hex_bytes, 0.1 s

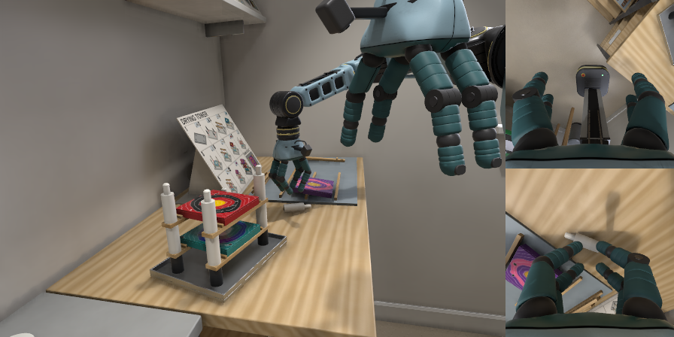R 86 298 887, 2 100 0, -88 2 -47, 18, tips 18 -17 131, 19 17 130, -19 17 130, -19 -17 130. L 141 70 321, 0 100 0, -34 0 94, 112, tips 19 66 131, 19 -66 131, -19 -66 131, -19 66 131. Base. Camera 372, -2 26 96, 100 6 0

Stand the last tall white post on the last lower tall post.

8097D77F87F97FF97FD28800800800800800800800800800800800800800800800800800800000800800800800800800800800800800800800800800800
